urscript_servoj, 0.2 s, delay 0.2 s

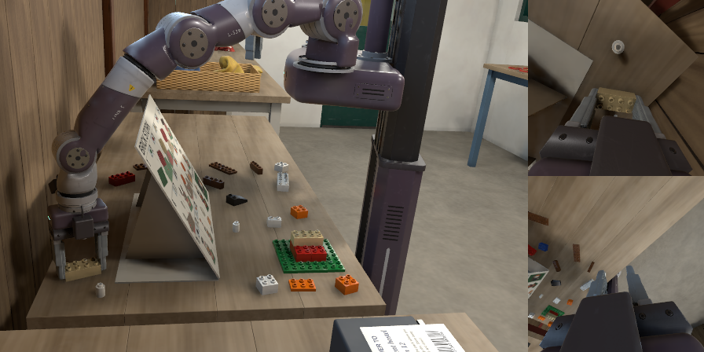R joints 38 -5 40 112 0 32 -18, 285 -361 323, 1 0 -100, -33 -94 0, 37. L joints 36 90 8 43 0 39 93, 471 491 18, 0 0 -100, 78 63 0, 62. Torso joints 805. Base. Camera 70 1263 525, 9 -93 -35, -99 -12 7
servoj([0.6594, -0.0886, 0.7042, 1.9557, 0.0026, 0.5632, -0.3217]) # right
rq_move(154) # right
servoj([0.6350, 1.5724, 0.1416, 0.7451, -0.0016, 0.6791, 1.6167]) # left
rq_move(86) # left
set_torso([0.805])
set_base([0.000, 0.000, 0.0000])

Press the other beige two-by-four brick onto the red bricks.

servoj([0.6601, -0.0899, 0.7043, 1.9570, 0.0030, 0.5628, -0.3226]) # right
servoj([0.7004, 1.3995, 0.2100, 0.8941, -0.0010, 0.6320, 1.5368]) # left
rq_move(113) # left
set_base([0.000, 0.000, -0.0002])
